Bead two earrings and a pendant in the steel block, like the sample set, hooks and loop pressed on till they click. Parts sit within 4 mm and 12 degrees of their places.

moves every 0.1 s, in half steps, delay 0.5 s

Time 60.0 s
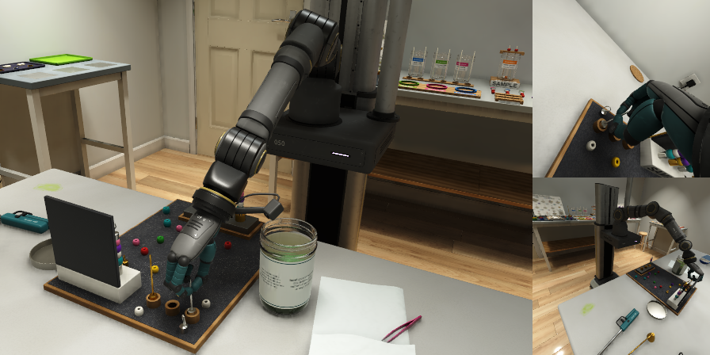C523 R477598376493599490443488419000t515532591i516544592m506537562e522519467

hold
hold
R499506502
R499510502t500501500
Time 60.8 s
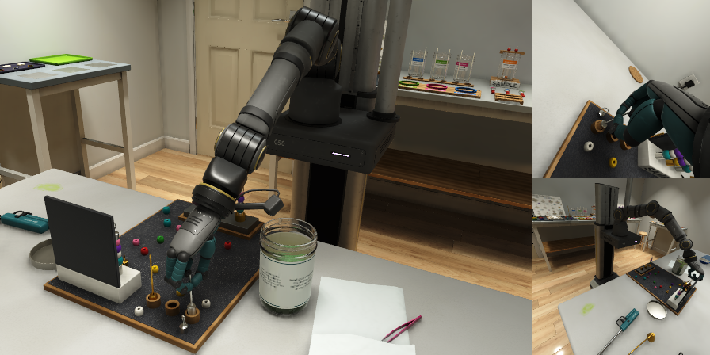C523 R477597376493599490443488419000t515532590i516543592m506537559e521518467

Rt500497500i499503500
Rt500494500i499507500
Rt500496500i499507500m500500502
Rt500499500
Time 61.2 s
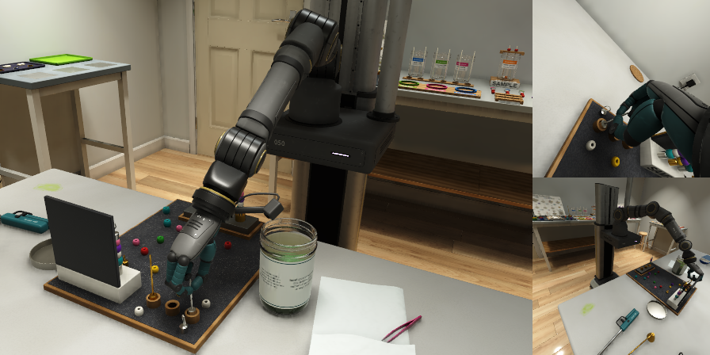C523 R477598376493599490443488419000t514531591i516544592m506537559e522519467

hold
Rm499500501
R500490500
R500480500m500500501
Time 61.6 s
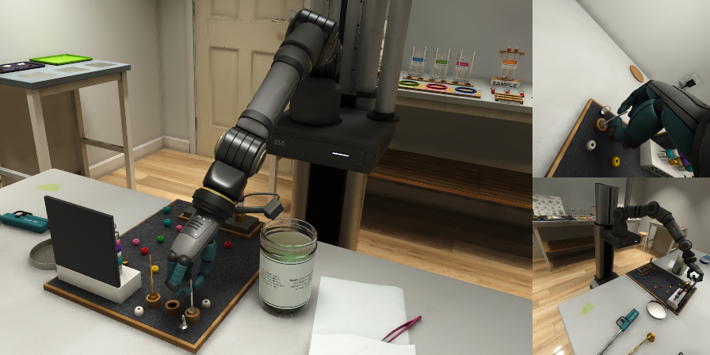C523 R477598376493599490443488419004t514526591i515550592m506537560e522519467

R500472500
R497472501
R497480501
hold
hold
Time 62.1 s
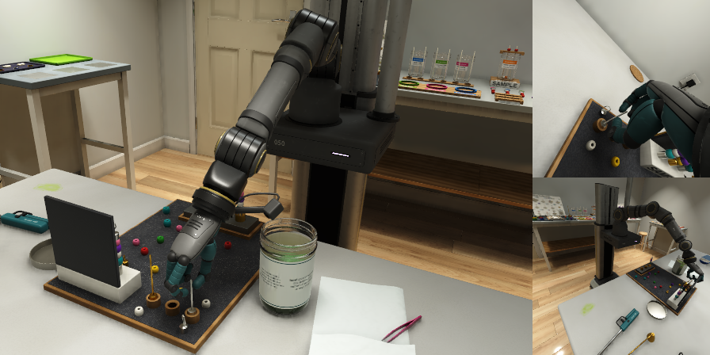C523 R477598376493599490443488419005t514527591i515552592m505537562e522518467

hold
R500508500
R500520500
R500526500
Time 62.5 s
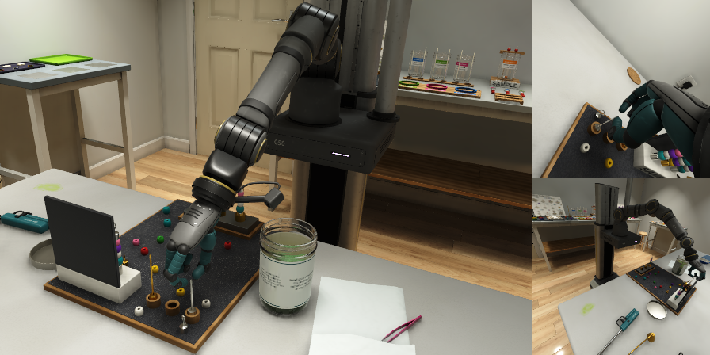C523 R477593376493599490443488419005t514527591i515552592m506537562e522516468

R499526502
hold
hold
R500502500
Rt500502500i500497500
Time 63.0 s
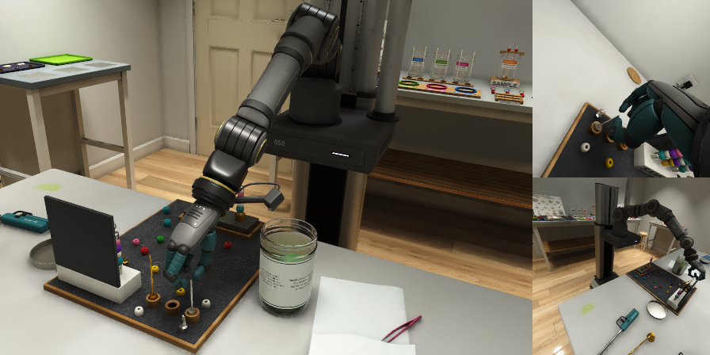C523 R477596376493599491443488419005t514527591i515552592m506537562e522517467

Rt500505500i500495500
Ri501495500
R497498501i501494500
Rt500503500i501494500
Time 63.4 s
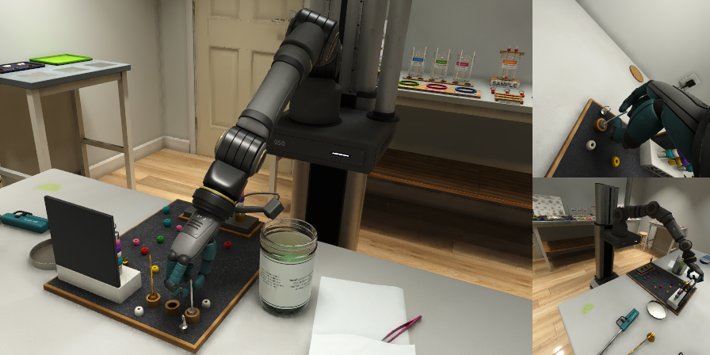C523 R477598376493599490443488419005t514527591i515552592m506537562e522519467

Rt500503500i500495499
Rt500499499i500499499
R500492500t500500499i500499499m500500499
R500486500m500500498
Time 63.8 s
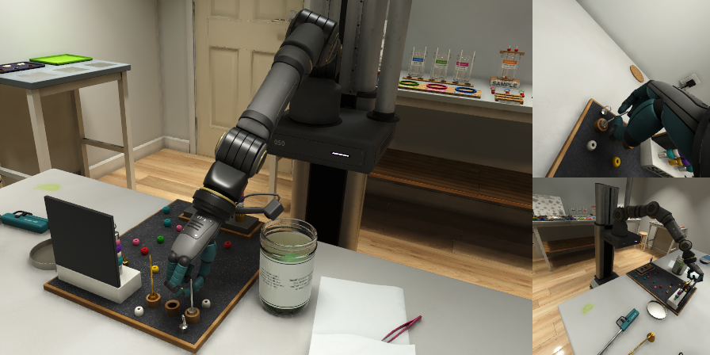C523 R477598376493599490443488419000t514531591i515548592m506537562e522519467

Rt501502499i501498499
Rm500500498
Ri500498499
hold
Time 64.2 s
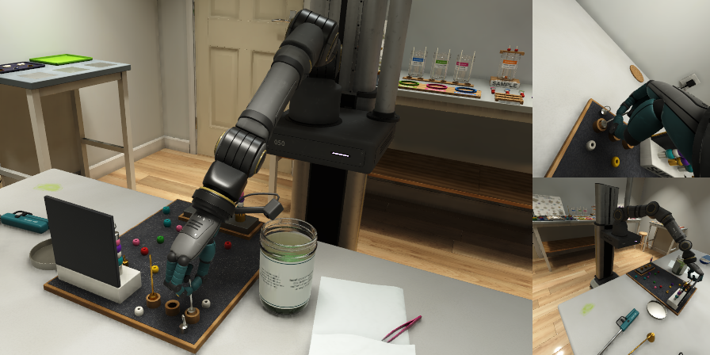C523 R477598376493599490443488419000t514532591i516544592m506537562e521519467

hold
R499504502
R499510502i500499500
R499510502t500501500
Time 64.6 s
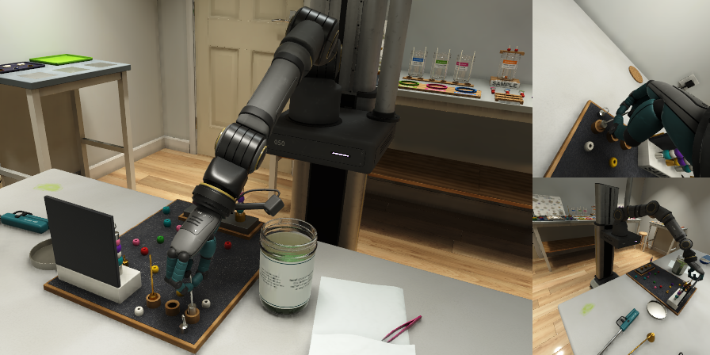C523 R477597376493599490443488419000t515532590i516544592m506537560e522518467

Rt500499500i500501500
Rt500498500
Rt500497500i500502500
Rt500497500i500503500
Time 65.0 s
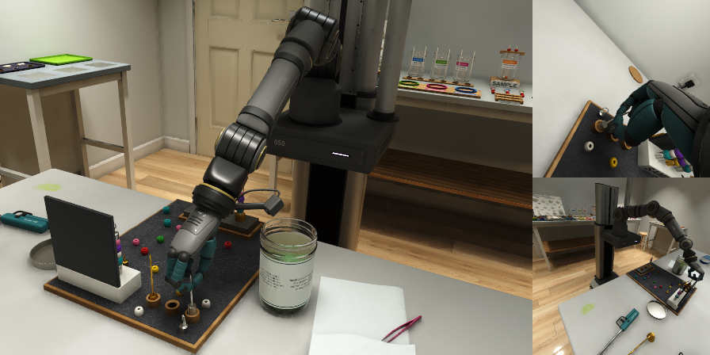C523 R477597376493599490443488419000t515532590i516543592m506537559e522518467

Rt500495500i499508500m500500501
Rt500497500m500500502
Rt500499500
R498500499m500500502
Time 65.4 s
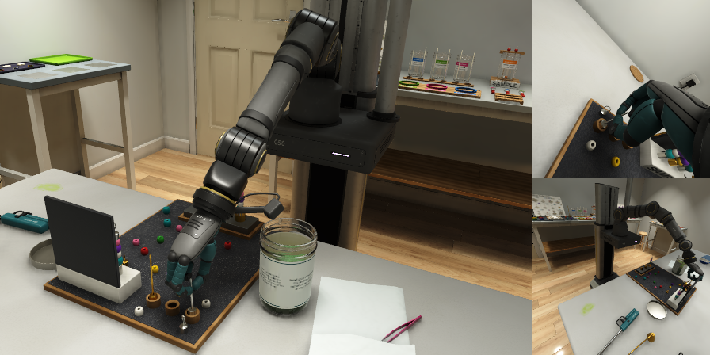C523 R477598376493599490443488419000t515530590i516544592m506537559e522519467

R498498499
R497490501
R499480502
R499474502
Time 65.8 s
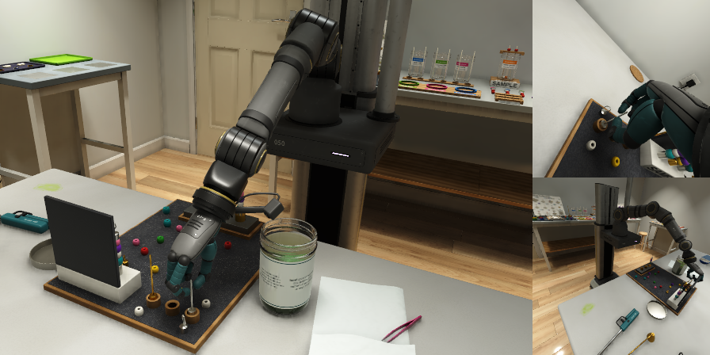C523 R477598376493599490443488419005t515526590i515552592m506537561e522519467

R500472500
R500480500
hold
hold
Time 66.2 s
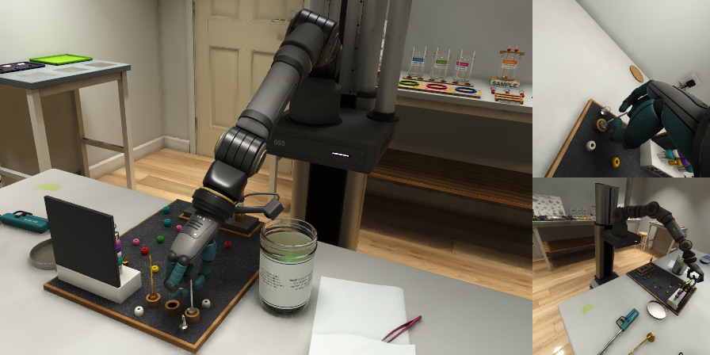C523 R477597376493599490443488419005t515527590i515553592m506537562e522518467

hold
R497508501
R497518501
R497526501
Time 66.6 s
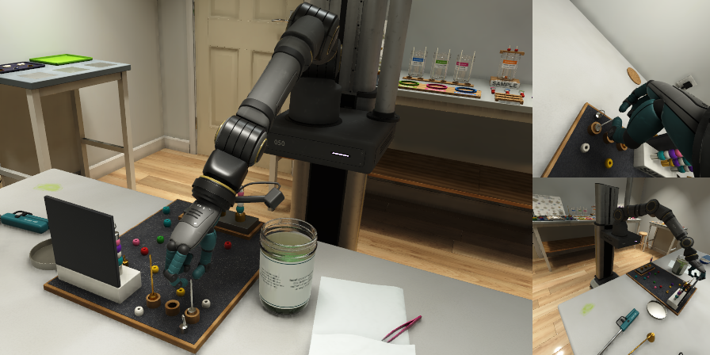C523 R477593376493599490443488419005t515527590i515553592m506537562e522516468

R497526501
hold
hold
hold
R500500500t500503500i500497500
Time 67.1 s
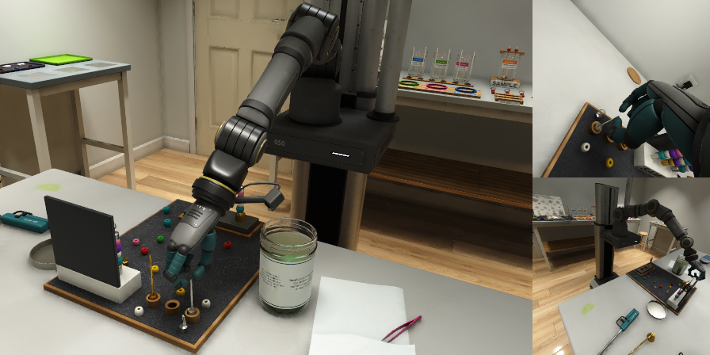C523 R477595376493599490443488419005t515527590i515553592m506537562e522517467

Rt500505500i500495500
Ri501495500
Rt500503500i501494500
Rt500502500i501495499
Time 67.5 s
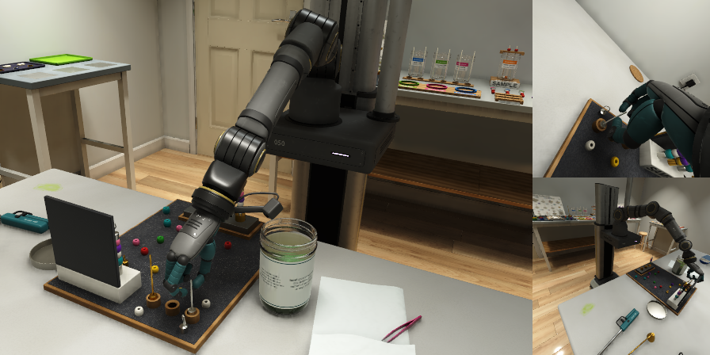C523 R477598376493599490443488419005t515527590i515553592m506537562e521519467

Rt500502500i500495499
R499498502t500503500
R499492502t500500499i500499499m500500499
R499486502m500500498
hold
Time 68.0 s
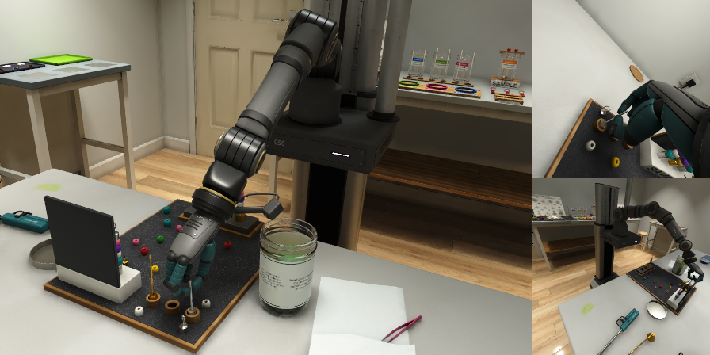C523 R477598376493599490443488419000t515532590i516546592m506537562e521519467

Rt500502499i500498499m500500498
Ri500498500
hold
hold
